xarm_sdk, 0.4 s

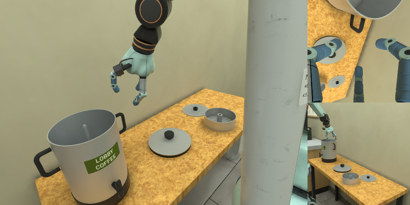R 329 277 326, 38 26 -89, 91 9 41, 70, tips 0 -43 147, 37 21 147, -37 22 147. Base. Camera -166 373 521, 85 -29 -43, -36 -93 -9
arm.set_servo_cartesian([329.4, 277.1, 325.7, 155.1, -11.8, 101.2])
arm.set_gripper_position(418)
arm.move_thumb(0.0, -43.0, 146.9)
arm.move_index(37.2, 21.3, 146.6)
arm.move_middle(-37.3, 21.5, 146.9)
base.move(0.0, 0.0, 0.0)

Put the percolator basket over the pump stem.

arm.set_servo_cartesian([349.1, 181.9, 307.0, 155.8, -11.1, 88.9])
arm.set_gripper_position(420)
arm.move_thumb(0.0, -43.1, 146.9)
arm.move_index(37.1, 21.6, 146.5)
arm.move_middle(-37.5, 21.7, 146.9)
base.move(-0.2, 0.1, 0.0)
